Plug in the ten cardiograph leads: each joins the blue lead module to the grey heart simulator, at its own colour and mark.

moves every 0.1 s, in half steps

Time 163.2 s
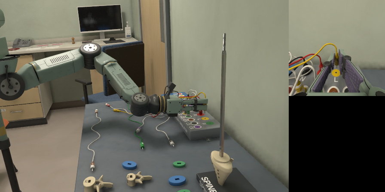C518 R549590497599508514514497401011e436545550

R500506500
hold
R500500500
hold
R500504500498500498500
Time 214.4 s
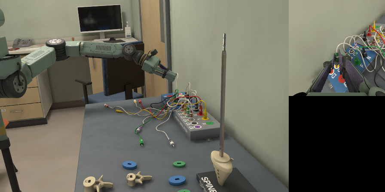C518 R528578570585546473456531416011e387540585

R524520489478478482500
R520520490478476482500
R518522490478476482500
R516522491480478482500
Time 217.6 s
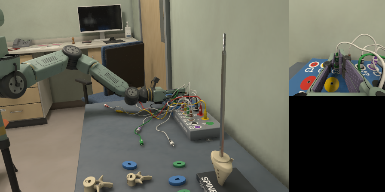C518 R537598566597504523523499403011e405550579

R500530500
R500528498
hold
hold
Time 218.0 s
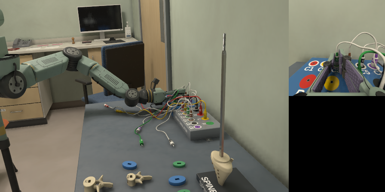C518 R537599566597503523523499403011e405552579

R500520500
R500514500
R500506498
R500500498
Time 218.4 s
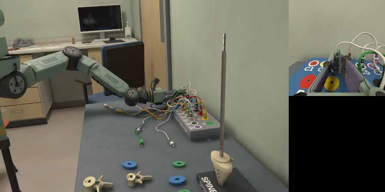C518 R537599566597505523523499403011e405550579

R500498498
hold
hold
R502500498
R502500498500500500510
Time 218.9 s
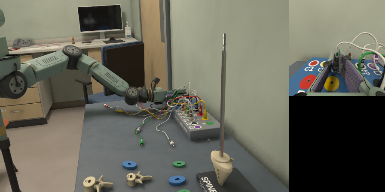C518 R537599566597506523523499403011e405549579

R502500498500500500508
hold
hold
R498500500
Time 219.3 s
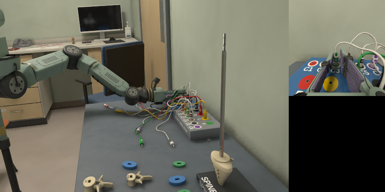C518 R538599565597506523523499403019e405549579

R485498497
R472492493
R471476496503492495500
R471458500506482491500
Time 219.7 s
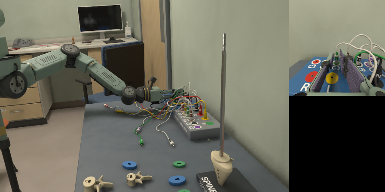C518 R533596565597505525525499403019e402547580

R460448504506476491500
R441442510506472491500
R423444511505466493500e480462502
R413454511500464498500e480460500
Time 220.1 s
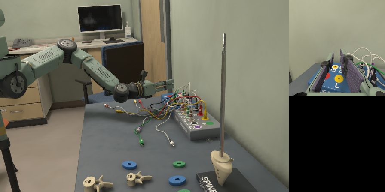C518 R520584566590497544544501410019e399540580

R409468506493464507500e478462500
R409480504488466513500
R416490498485470517500e471496510
R422498495484474522500e470508514
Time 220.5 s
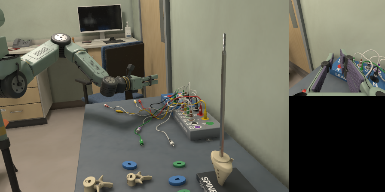C518 R501579566577509564564500423019e393534581

R429506492482478524500
R433510489481482526500
R438514486479486529500
R444516485478492531500
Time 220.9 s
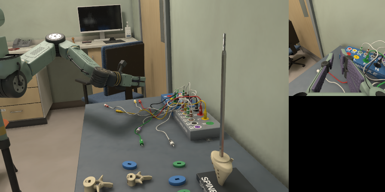C518 R486581564564532570573503432019e387533583

R450518484478498531500
R454520483480502531500
R460522484482506530500
R464522483482510532500
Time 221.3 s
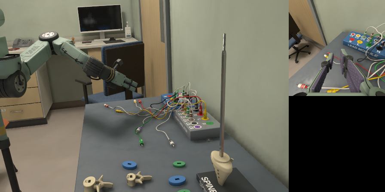C518 R476585560555556562570510430019e380531584

R469520486482512530500
R473520487484516530500
R477520486485520529500
R479518488485520527500
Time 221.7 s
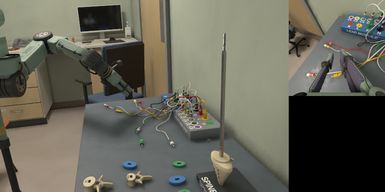C518 R470590557547574549558516420019e373530585

R480518490487522527500
R484518489489524527500
R486518491489524527500
R488516492489524525500
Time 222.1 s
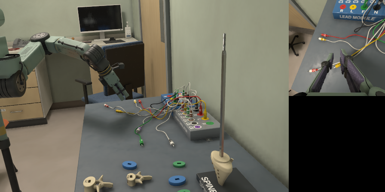C518 R466594555538586535540518410019e370532586

R490514492491526524500
R492514491493526524500
R493514493493528524500
R493514495491528524500e510504500
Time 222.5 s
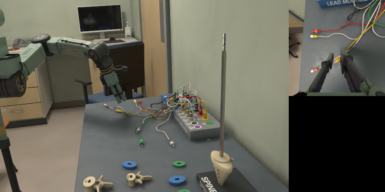C518 R464597553527594522518518403019e370534586

R495512495491528524500
R495512495492528522500
R497514496492528522500
R498512498494528522500
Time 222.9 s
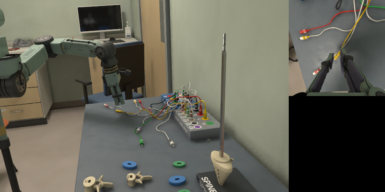C518 R463599552514598512494513401019e374536587

R499510496492528522500
R500510498492528522500
R500510500492528520500
R500510500492526520500
